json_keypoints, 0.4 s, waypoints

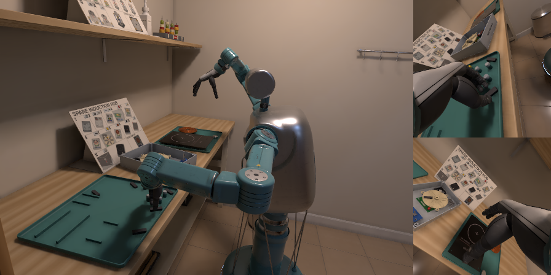R 425 -121 330, 0 0 -100, 100 0 0, 96, tips 15 -12 123, 21 106 124, 4 106 125. L 426 444 30, 1 -2 -100, -55 84 -3, 19, tips 15 -30 124, 24 -64 126, 6 -64 126. Base. Camera 82 1102 529, 24 -92 -32, -96 -27 6
{"right": {"points": [424.6, -121.0, 449.5, 366.6, -121.0, 329.5, 482.6, -121.0, 329.5], "thumb": [15.0, -12.0, 123.1], "index": [21.2, 105.6, 124.3], "middle": [4.0, 106.3, 125.3]}, "left": {"points": [424.2, 446.5, 150.0, 415.1, 460.1, 29.5, 436.7, 427.1, 30.5], "thumb": [15.4, -29.7, 124.4], "index": [23.7, -64.3, 125.8], "middle": [6.2, -64.0, 125.6]}, "base": [0.0, 0.0, 0.000]}

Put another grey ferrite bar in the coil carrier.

{"right": {"points": [424.5, -121.1, 449.6, 366.6, -121.0, 329.5, 482.6, -121.0, 329.6]}, "left": {"points": [424.6, 446.5, 138.2, 415.4, 460.4, 17.8, 437.0, 427.3, 18.8], "thumb": [15.4, -28.9, 124.9], "index": [23.5, -65.1, 125.9], "middle": [6.2, -64.9, 125.9]}, "base": [0.0, 0.2, 0.000]}
